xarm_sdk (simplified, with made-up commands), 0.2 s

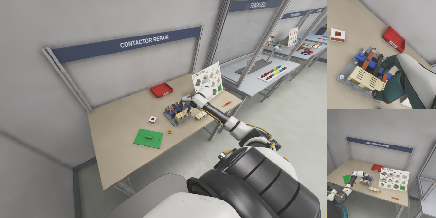R 452 -469 133, 0 0 -100, 100 3 0, 50, tips 15 14 125, 24 79 126, 6 79 125, -10 40 66, -21 39 60. Base. Head -32 46. Camera 59 -48 709, 59 -36 -72, -52 -85 0
arm.set_servo_cartesian([451.5, -469.5, 132.8, 179.8, -0.1, 91.7])
arm.set_gripper_position(439)
arm.move_thumb(14.7, 14.5, 124.6)
arm.move_index(23.9, 79.1, 125.6)
arm.move_middle(6.0, 79.1, 125.2)
arm.move_ring(-9.7, 40.3, 66.3)
arm.move_little(-21.3, 39.0, 59.6)
base.move(0.0, 0.0, 0.0)
head.move(-31.5, 45.9)

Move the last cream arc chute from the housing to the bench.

arm.set_servo_cartesian([451.8, -468.4, 110.3, 180.0, 0.1, 91.6])
arm.move_thumb(15.4, 14.2, 123.9)
arm.move_index(23.2, 79.0, 125.2)
arm.move_middle(5.9, 79.3, 125.2)
arm.move_ring(-9.8, 40.3, 66.5)
arm.move_little(-20.7, 39.0, 59.6)
base.move(0.0, 0.2, 0.0)
